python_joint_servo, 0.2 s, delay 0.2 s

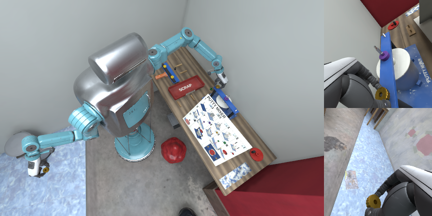R joints -11 -1 122 116 41 -95 -41, -104 -571 106, 0 1 -100, 42 -91 -1, 13, tips 16 27 124, 15 65 125, 7 45 63. L joints 101 91 -120 80 103 -31 -13, 416 610 161, 0 -1 -100, -100 -6 0, 13, tips 15 -27 125, 15 -65 125, 6 -45 63. Torso joints 421. Base. Camera 429 -267 1107, -23 41 -88, 79 61 8
right.servo_j([-0.184, -0.018, 2.130, 2.019, 0.724, -1.665, -0.719])
right.gripper.move(0.013)
right.move_thumb(0.016, 0.027, 0.124)
right.move_index(0.015, 0.065, 0.125)
right.move_middle(0.007, 0.045, 0.063)
left.servo_j([1.760, 1.581, -2.101, 1.403, 1.797, -0.548, -0.234])
left.gripper.move(0.013)
left.move_thumb(0.015, -0.027, 0.125)
left.move_index(0.015, -0.065, 0.125)
left.move_middle(0.006, -0.045, 0.063)
torso.move(0.421)
base.move(0.000, 0.000, 0.000)

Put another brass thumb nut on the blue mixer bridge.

right.servo_j([-0.185, -0.017, 2.131, 2.022, 0.726, -1.669, -0.717])
right.gripper.move(0.000)
right.move_thumb(0.018, 0.042, 0.119)
right.move_index(0.017, 0.051, 0.121)
left.servo_j([1.570, 1.440, -1.962, 1.053, 2.461, -0.863, -1.258])
left.gripper.move(0.000)
left.move_thumb(0.016, -0.044, 0.120)
left.move_index(0.018, -0.049, 0.120)
torso.move(0.420)
